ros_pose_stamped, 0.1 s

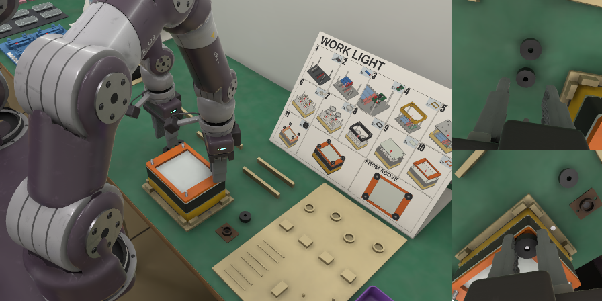R 402 -53 894, 1 0 -100, -49 -87 0, 23. L 406 153 856, 1 0 -100, 1 -100 0, 38. Base. Camera -6 -555 1543, 48 56 -67, 76 -65 0
right_pose: {position: {x: 0.4022, y: -0.0530, z: 0.8944}, orientation: {x: -0.968, y: 0.251, z: -0.003, w: 0.002}}
right_gripper: {position: 0.0235}
left_pose: {position: {x: 0.4063, y: 0.1527, z: 0.8565}, orientation: {x: 1.000, y: 0.007, z: 0.003, w: 0.002}}
left_gripper: {position: 0.0377}
base: {forward: 0.0000, left: 0.0000, turn_left: 0.000}

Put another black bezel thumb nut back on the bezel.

right_pose: {position: {x: 0.4025, y: -0.0520, z: 0.8946}, orientation: {x: -0.980, y: 0.200, z: -0.001, w: 0.000}}
right_gripper: {position: 0.0164}
left_pose: {position: {x: 0.4064, y: 0.1529, z: 0.8564}, orientation: {x: 1.000, y: 0.007, z: 0.003, w: 0.002}}
base: {forward: 0.0002, left: 0.0000, turn_left: 0.000}
